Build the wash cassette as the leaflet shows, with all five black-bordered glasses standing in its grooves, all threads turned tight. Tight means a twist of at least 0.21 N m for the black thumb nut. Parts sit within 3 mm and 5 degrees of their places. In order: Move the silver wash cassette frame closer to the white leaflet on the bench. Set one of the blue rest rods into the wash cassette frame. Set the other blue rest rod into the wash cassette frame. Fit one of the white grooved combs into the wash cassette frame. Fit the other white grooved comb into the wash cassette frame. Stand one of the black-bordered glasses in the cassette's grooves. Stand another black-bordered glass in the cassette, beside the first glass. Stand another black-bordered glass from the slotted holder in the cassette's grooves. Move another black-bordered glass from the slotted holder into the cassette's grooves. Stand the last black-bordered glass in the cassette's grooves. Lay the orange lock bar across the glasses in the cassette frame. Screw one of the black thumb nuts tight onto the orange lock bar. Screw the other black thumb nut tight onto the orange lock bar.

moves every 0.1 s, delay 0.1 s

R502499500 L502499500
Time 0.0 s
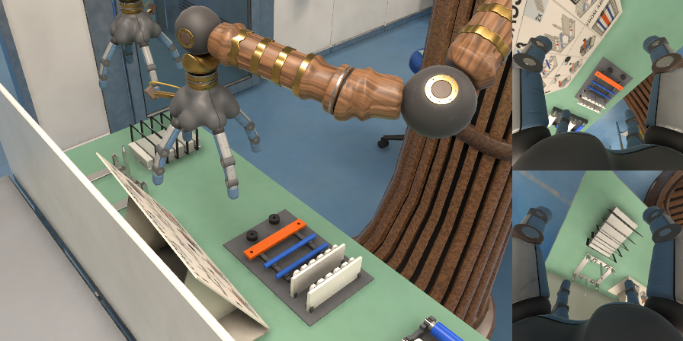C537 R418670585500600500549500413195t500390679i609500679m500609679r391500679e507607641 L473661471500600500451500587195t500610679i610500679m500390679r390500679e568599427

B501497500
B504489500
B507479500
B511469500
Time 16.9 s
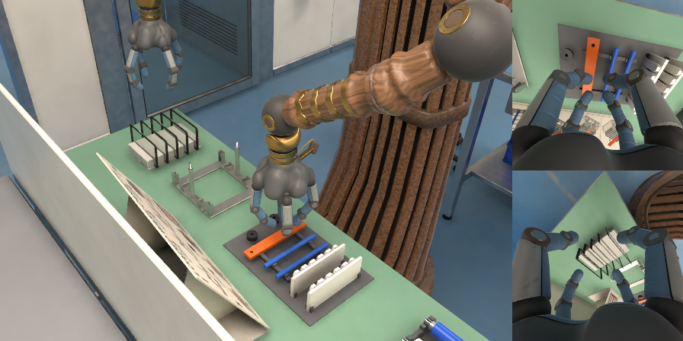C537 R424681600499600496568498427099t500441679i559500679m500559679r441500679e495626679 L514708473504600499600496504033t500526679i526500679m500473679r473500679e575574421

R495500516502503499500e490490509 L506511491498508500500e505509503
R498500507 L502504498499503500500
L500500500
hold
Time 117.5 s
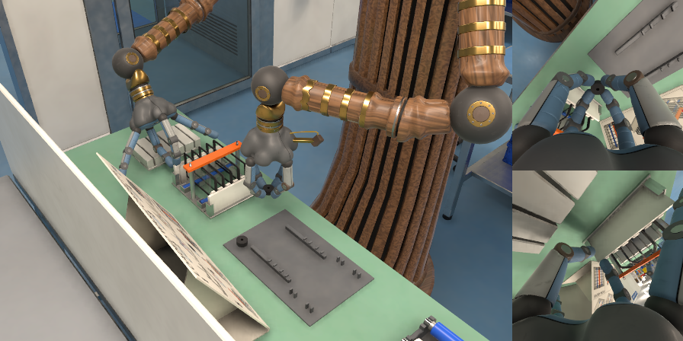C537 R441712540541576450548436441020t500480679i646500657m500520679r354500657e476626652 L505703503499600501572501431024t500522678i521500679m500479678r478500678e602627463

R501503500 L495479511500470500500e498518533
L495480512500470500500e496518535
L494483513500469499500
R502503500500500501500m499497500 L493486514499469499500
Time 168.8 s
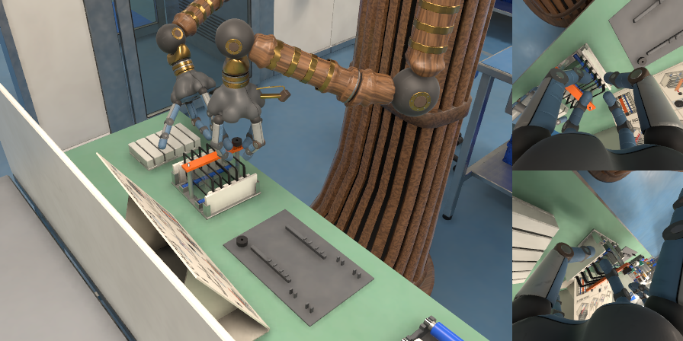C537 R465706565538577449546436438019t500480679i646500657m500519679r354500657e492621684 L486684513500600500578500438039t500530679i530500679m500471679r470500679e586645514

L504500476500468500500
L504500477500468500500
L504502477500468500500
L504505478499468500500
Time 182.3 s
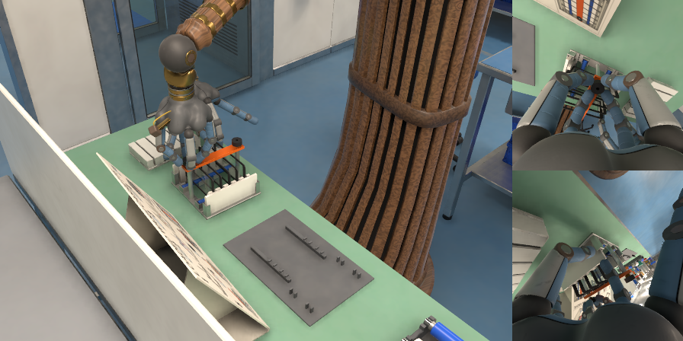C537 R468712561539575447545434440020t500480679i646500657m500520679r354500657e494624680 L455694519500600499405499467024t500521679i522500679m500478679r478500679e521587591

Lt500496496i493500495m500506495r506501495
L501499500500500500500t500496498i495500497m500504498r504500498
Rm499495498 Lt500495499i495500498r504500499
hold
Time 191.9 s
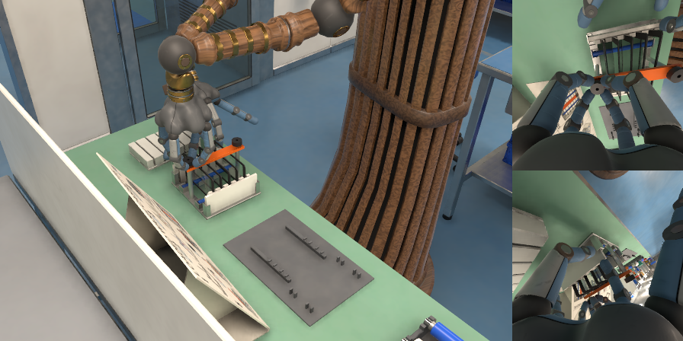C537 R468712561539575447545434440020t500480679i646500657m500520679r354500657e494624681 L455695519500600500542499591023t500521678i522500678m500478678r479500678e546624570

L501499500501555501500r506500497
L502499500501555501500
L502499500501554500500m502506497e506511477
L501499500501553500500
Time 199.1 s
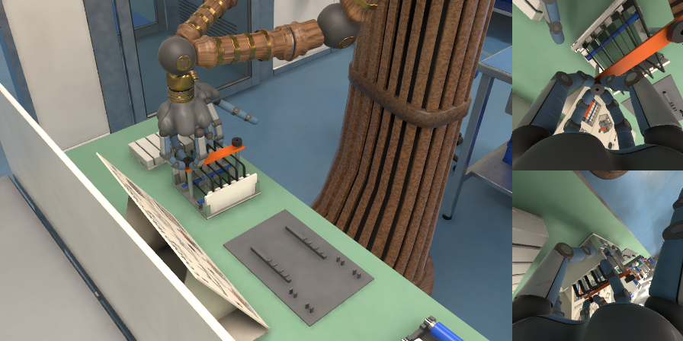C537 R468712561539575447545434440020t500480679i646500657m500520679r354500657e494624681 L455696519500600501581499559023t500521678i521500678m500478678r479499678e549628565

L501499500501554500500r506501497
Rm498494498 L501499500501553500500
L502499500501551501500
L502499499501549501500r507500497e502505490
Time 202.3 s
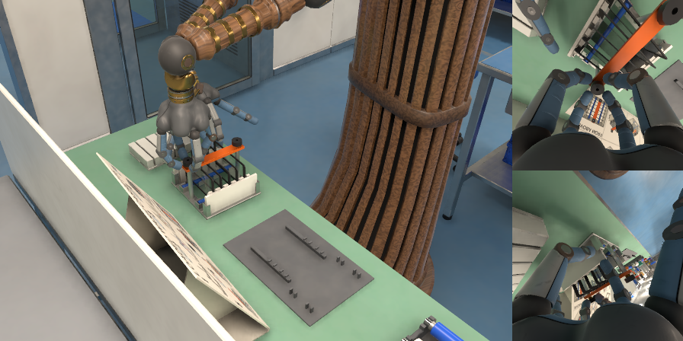C537 R468712561539575447545434440020t500480679i646500657m500520678r354500657e494624680 L455696519500600501581499559035t500528679i527500679m500473679r473500678e535609583

L501499499500447500500
R501503500 L501499499499447500500
L501499500499448500500
Rm498495499 L501499500500448500500
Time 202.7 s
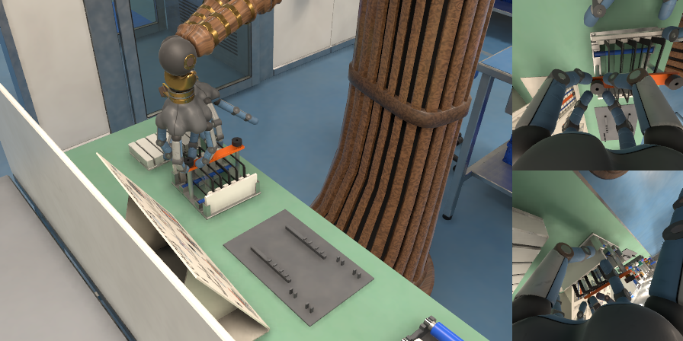C537 R468712561539575447545434440021t500480679i646500657m500520678r354500657e494624680 L455696519500600501512499599035t500528679i527500679m500473679r473500678e528598588

L501499500500449500500
L501499500500450500500
Rm498494498 L501499500499451499500
L501499500499452499500
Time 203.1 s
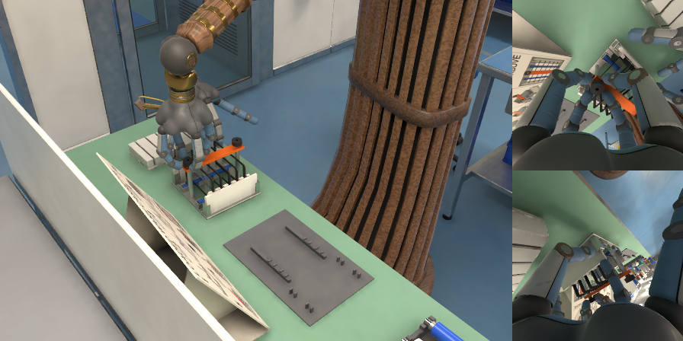C537 R468712561539575447545434440021t500480679i646500657m500520679r354500657e494624680 L455696519499600501439499579035t500528679i527500679m500473679r473500678e521587590

L501499500500453500500e492488500
L501499499500454500500e497497499
L502500499500455500500e500500500
L501499500500455500500e500500500
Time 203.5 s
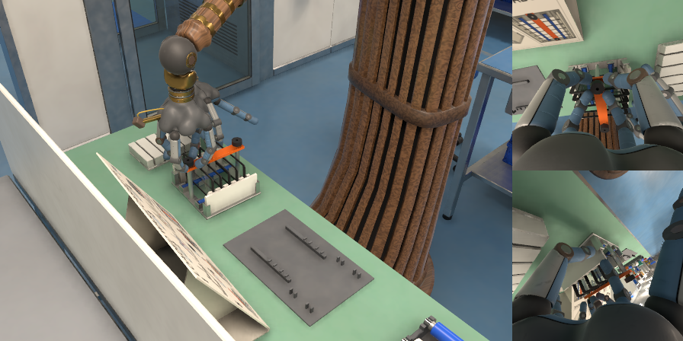C537 R468712561539575447545434440021t500480679i646500657m500520679r354500657e494624680 L455696519500600500404499528035t500528679i527500679m500473679r473500678e518582591

Rm498494498 L501499500500454500500t500499500m500501500e501501500
L501499500500459500500t500494500i494500500m500506500r506500500e505509499
L501500499500466500500t500488500i489500500m500511500r511500500e512520498
L501500499500478500500t500494500i494500500m500505500r506500500e511519498
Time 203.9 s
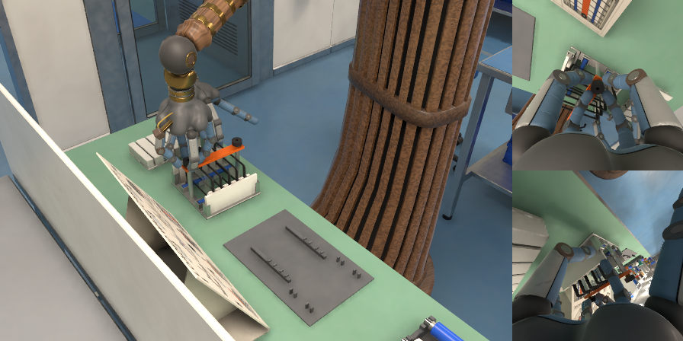C537 R468712561539575447545434440020t500480679i646500657m500520679r354500657e494624680 L455695519500600500410500457029t500524679i525500679m500476679r475500679e519583591

Lt500498498i496500497m500505497r504500497
L502500500500499500500t500496496i493500495m500508494r506500495
R501502500m498494498 Li494500496m500507496r505500496
Lt500497498i496499498m500504498r503500498
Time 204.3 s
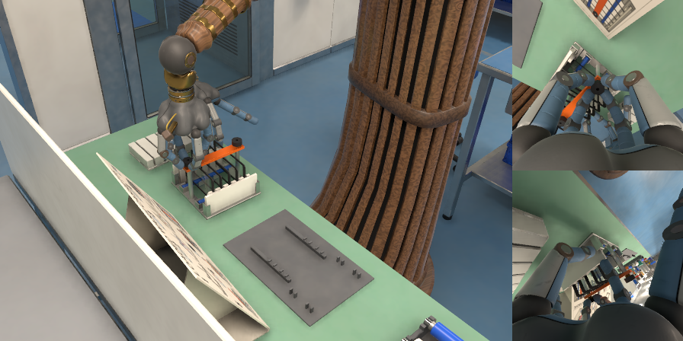C537 R468712561539575447545434440020t500480679i646500657m500520679r354500657e494625681 L455696519500600499416500446023t500522678i522500678m500479678r479500678e522588591

L502499499500506500500t500493496i490499495m499510495r509500496e507512497
R501503500 L502499500500514500500t500488493i482499490m499518490r517500491
L502499500500528500500t500486492i480500488m500520488r519500489
L501499500501542500500t500484490i478501486m501522486r522499486
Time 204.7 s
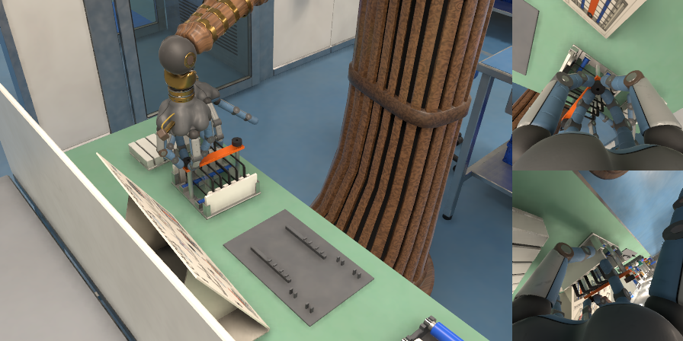C537 R468712561539575447545434440020t500480679i646500657m500520679r354500657e494624681 L455696519500600499409500459021t500521678i521500678m499480678r479501677e524592590

L501498500501550500500t500482489i475501484m501525484r525499484
L501498500500552501500t500481489i473501483m501527483r526499484
L501498500500552501500e517526489
L501498500501553500500
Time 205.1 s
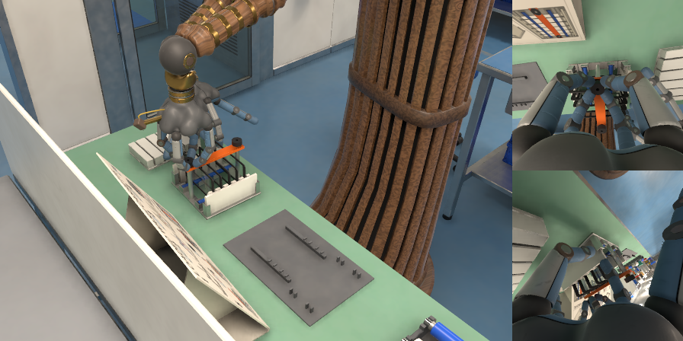C537 R468712561539575447545434440020t500480679i646500657m500520679r354500657e494624681 L455696519499600499405500532021t500521677i520500677m500480677r480501677e530601588

L501498500501553500500
L501498500501553501500
L502498500501554501500e516526480
Rm498494497 L502498500501554500500
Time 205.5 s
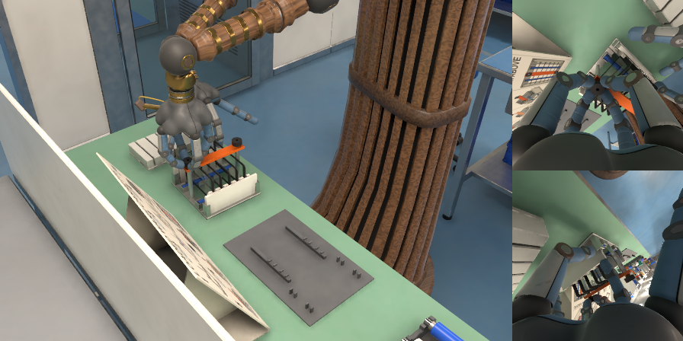C537 R468712561539575447545434440020t500480679i646500657m500520679r354500657e494624681 L455696519500600500449500586020t500520677i520500677m500480677r480501677e538612582

L501498500500554500500
L501498500501553501500
R501503500 L502498500501553500500e512520474
L502498500501554500500
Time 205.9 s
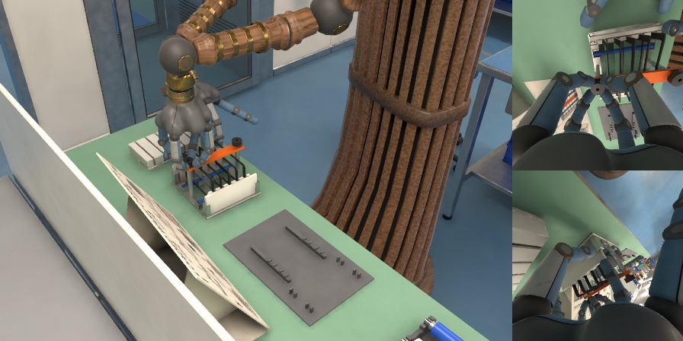C537 R468712561539575447545434440020t500480679i646500657m500520678r354500657e494624681 L455696519500600501538500593021t500520677i520500677m500480678r480500677e545622572

Rm498495498 L502498500501554500500
L501498500501553500500i473503483m502528482e508514475
L502498500501553500500
L502498500501554500500
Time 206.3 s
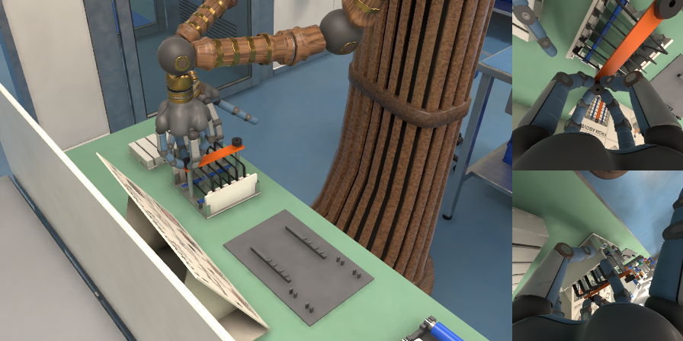C537 R468712561539575447545434440020t500480679i646500657m500520678r354500657e494624681 L455696519501600500589499545020t500520677i520499677m500480678r480500677e550630561

L501498499501552500500
L501498500501549500500
L502498500501545501500e501503492
L502498500500536501500e498499503
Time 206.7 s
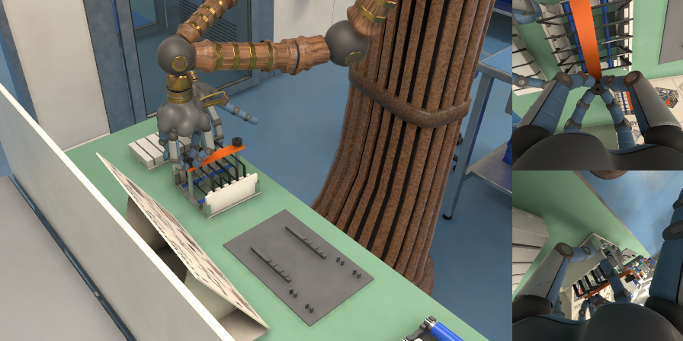C537 R468712561539575447545434440020t500480679i646500657m500520678r354500657e494624681 L455696519501600500592499460020t500520677i520500677m500480678r480500677e553634553

Rm497495499 L501498500500529500500e494495510
L501498500500526500500e493493512
L501498500500525500500e493493513
Rm497494498 L501498500500526500500e493493513
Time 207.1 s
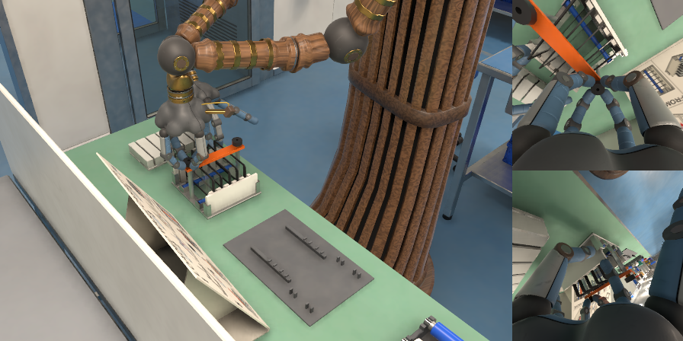C537 R468712561539575447545434440020t500480679i646500657m500520679r354500657e494624681 L455696519501600500564499423020t500521677i520500677m500481677r480501677e552633555

L501498499500526500500e493493513
L501498499500526500500e493492513
L501498499500525500500e493492512
L501498500500525500500i475503484m503526483r525498484e493492512
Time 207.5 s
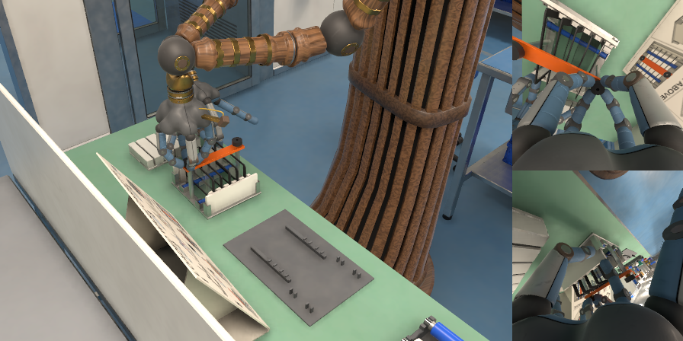C537 R468712561539575447545434440020t500480679i646500657m500520679r354500657e494624681 L455696519501600500529500404020t500521677i520500677m499480677r480501677e550630560

L501498500500526500500t500486492i481503489m503520488r519498489e494492512
L501498500500527500500t500484491i479503487m503522486r521497487e494493511
L501498500500527500500t500482489i476503485m503525484r524497485e496495506
R501502500 L501498500500526500500t500481488i474504483m504527482r526497483e497496505
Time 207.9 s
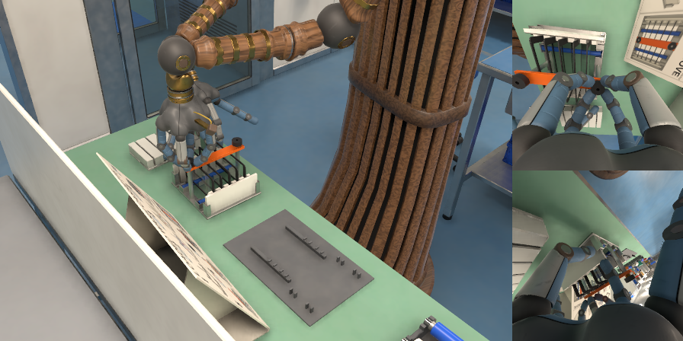C537 R468712561539575447545434440020t500480679i646500657m500520679r354500657e494624681 L455696519501600500490500400021t500521678i520499677m499480677r480502677e548628565

L501498499500524500500
L501498500500518501500m506527482r526496483e500501498
R501503499 L502498500500512501500i475506483r526495483
L502498500500509500500
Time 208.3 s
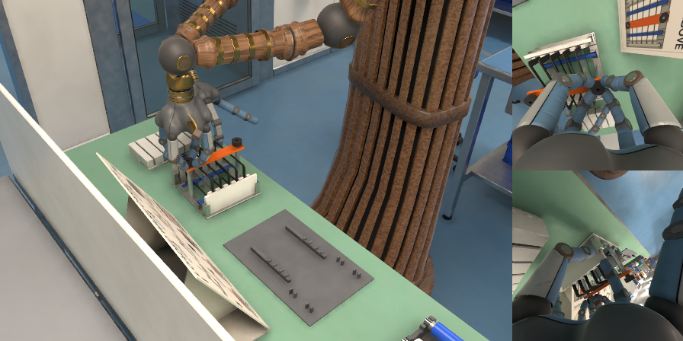C537 R468712561539575447545434440020t500480679i646500657m500520679r354500657e494624681 L455696519500600500461500408021t500521677i520498677m498481677r479503677e549628565

R501503500 L502498499500509500500
L502498499500510500500i476507484m508526482r527494483
Rm497494497 L502498500500509500500
Rm497494497
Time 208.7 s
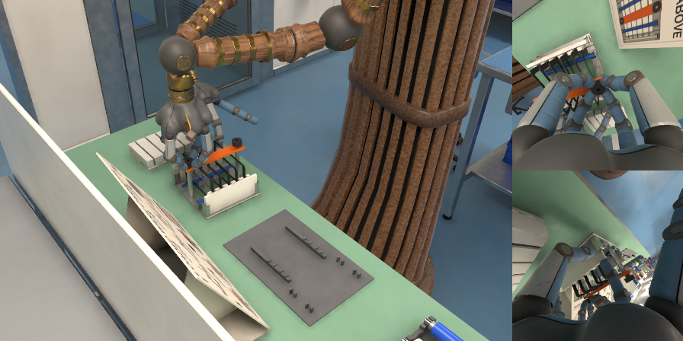C537 R468712561539575447545434440020t500480679i646500657m500520679r354500657e494624681 L455696519500600499449500414021t500521677i519498677m497481677r479503677e550629564

L501499500500500500500i476508485m509526483r527492483
hold
L502499499500500500500
Lt499481489i476509485m509526483
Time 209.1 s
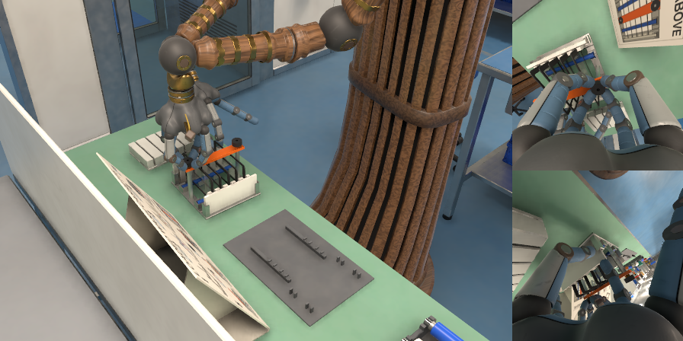C537 R468712561539575447545434440021t500480679i646500657m500520679r354500657e494624680 L455696519500600499449499414020t500521677i519499677m498481677r479503677e550629563

hold
Lt499483490i479507487m507523486r524493486
Lt500493496i491503495m504510495r510497495
L502498500t500501500i500499500m500499500r499500500
Lt500501500i501500500
Rm498493497 Lt500501500i502500500m501498500r499499500
Lt500501499i502501499m501498499r499499499
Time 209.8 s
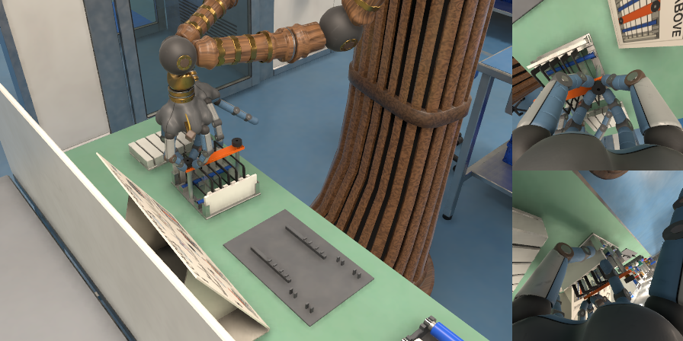C537 R468712560539575447545434440021t500480679i646500657m500520679r354500657e494624680 L455696519500600499449499414025t500524678i521498677m497479678r477504678e550629563

Rm498493497 Lt500501499r499499499
Lt500501499m500499500r499499499
R501503500
R500501501 L501497499
R498495504 L501491499
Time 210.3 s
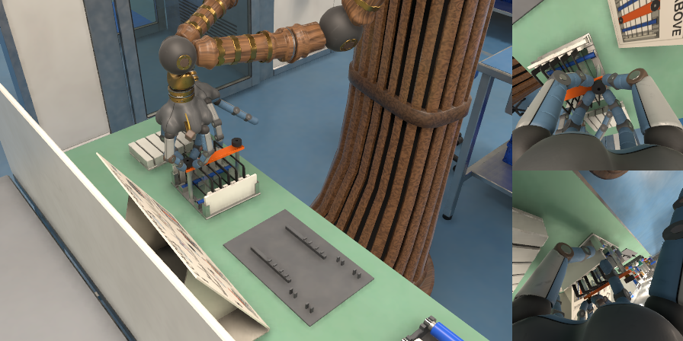C537 R468712560539575447545434440020t500480679i646500657m499520679r354500657e494624680 L455696519500600499449499414029t500525677i523499676m498477677r475503677e550629563

R496489507 L503485498t500503501i504500502m501496501r497499501
R494482512m500493498 L508478496i506500502m502494501r496498501
R493477517t500496500m502507502 L513471494t500503501i506501502
R491473525t500490500m502515503 L518465491t500502501r497499501
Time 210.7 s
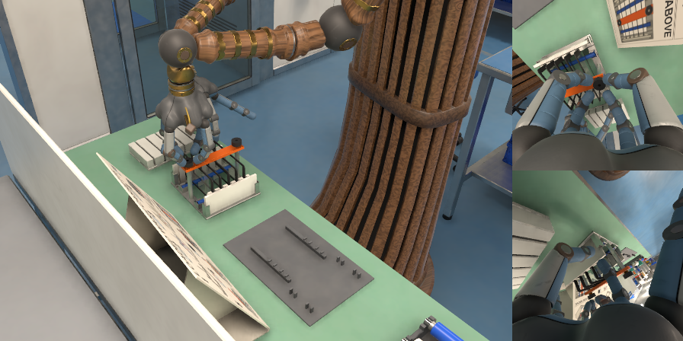C537 R466708564539576448546435439014t500480679i646500657m498514676r354500657e493622684 L456690518500600499449499414034t500528678i526499678m498474678r473502678e550629564

R490470530m502515502 L520463488m501498501
R490471530 L518466489r499499501
R491475526 L515472490
R493482519 L511479492i501500500
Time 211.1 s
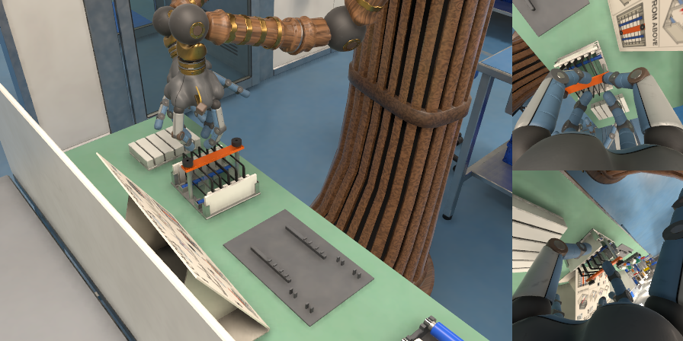C537 R461696576538576448546435439038t500471679i646500657m500528679r354500657e493615694 L463674514499600499449499414039t500529679i529500679m500471679r471501679e552629564

R496489511 L508487495e493494506
R499495504 Le494494508
hold
hold
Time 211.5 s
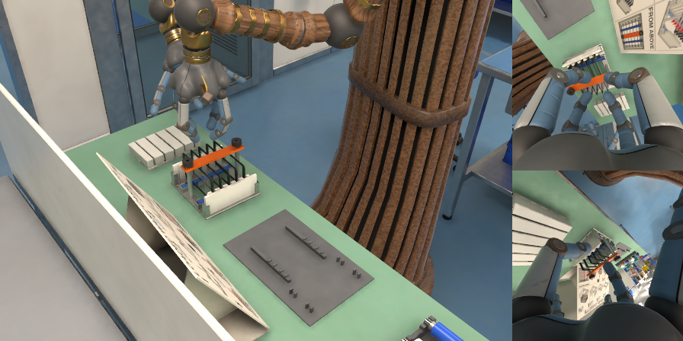C537 R459690582538576448546435439040t500470679i646500657m500530679r354500657e494611698 L467668512500600500449499414039t500529679i530500679m500470679r470500679e551628566

R502499499 L502499499
hold
hold
hold
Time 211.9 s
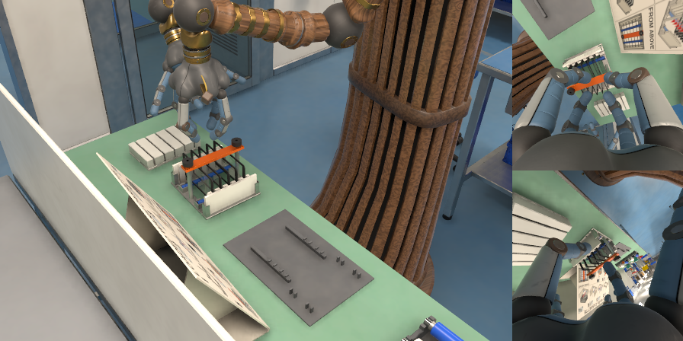C537 R459690581539576448546435439040t500470679i646500657m500530679r354500657e494612698 L467668512500600499449500414039t500529679i530500679m500470679r470500679e551628566

hold
hold
hold
hold
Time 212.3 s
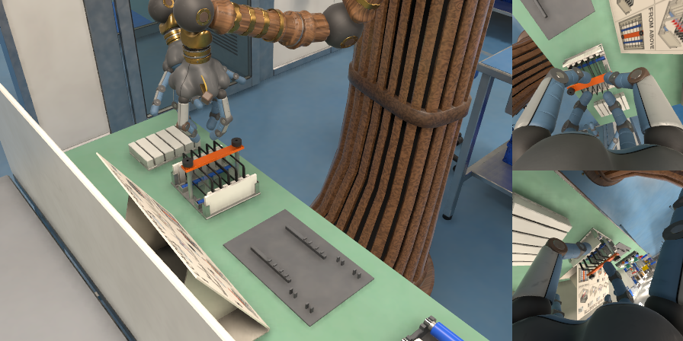C537 R459690582539576448546435439040t500470679i646500657m500530679r354500657e494612698 L467668512500600499449499414039t500529679i530500679m500470679r470500679e551628566

done
